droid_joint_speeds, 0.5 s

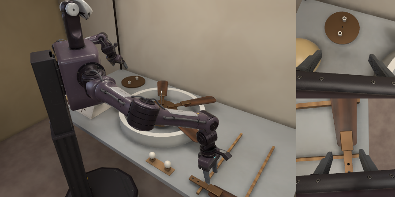R joints 96 76 -121 81 -61 -6 -20, 448 -559 104, 9 -19 -98, -90 -44 0, 60. L joints -55 67 60 131 -80 -36 -40, 377 479 242, 44 33 -84, 59 -80 -1, 110. Torso joints 739. Base. Camera -54 -1084 944, 33 78 -53, 91 -41 -4

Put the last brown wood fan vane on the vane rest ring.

[-0.30, -0.23, -0.06, -0.42, 0.33, 0.21, -0.07, 0.45, 0.00, 0.00, 0.00, 0.00, 0.00, 0.00, 0.00, 0.00, 0.000, 0.000, 0.000, 0.000]
